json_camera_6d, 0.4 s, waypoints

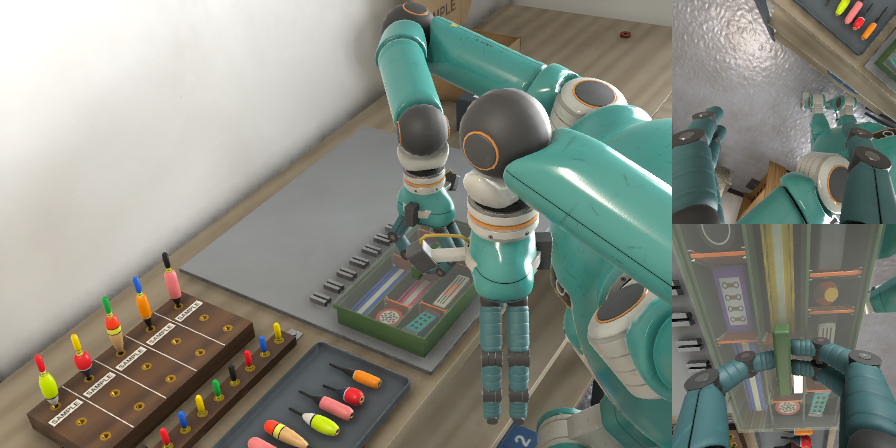R 141 66 1294, 9 83 54, 81 26 -53, 9, tips 0 -14 128, 12 12 130, -12 12 130. L 157 120 807, 9 82 56, 10 -57 82, 126, tips 0 75 145, 12 -74 147, -12 -74 147. Base. Camera 1626, -9 -82 -56
{"right": {"position": [0.141, 0.066, 1.294], "rotation": [0.583, -0.488, 0.649, 0.807, 0.259, -0.531], "gripper": 0.009, "thumb": [0.000, -0.014, 0.128], "index": [0.012, 0.012, 0.130], "middle": [-0.012, 0.012, 0.130]}, "left": {"position": [0.157, 0.120, 0.807], "rotation": [-0.991, 0.021, 0.134, 0.098, -0.570, 0.815], "gripper": 0.126, "thumb": [0.000, 0.075, 0.145], "index": [0.012, -0.074, 0.147], "middle": [-0.012, -0.074, 0.147]}, "base": [0.000, 0.000, 0.000]}

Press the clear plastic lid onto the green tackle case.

{"right": {"position": [0.141, 0.071, 1.297], "rotation": [0.584, -0.488, 0.649, 0.807, 0.259, -0.531], "gripper": 0.000, "thumb": [0.000, -0.001, 0.120], "index": [0.012, 0.000, 0.124], "middle": [-0.012, 0.000, 0.123]}, "left": {"position": [0.156, 0.120, 0.808], "rotation": [-0.991, 0.021, 0.133, 0.098, -0.570, 0.816], "gripper": 0.126, "thumb": [0.000, 0.075, 0.145], "index": [0.012, -0.074, 0.147], "middle": [-0.012, -0.074, 0.147]}, "base": [0.000, 0.000, 0.000]}
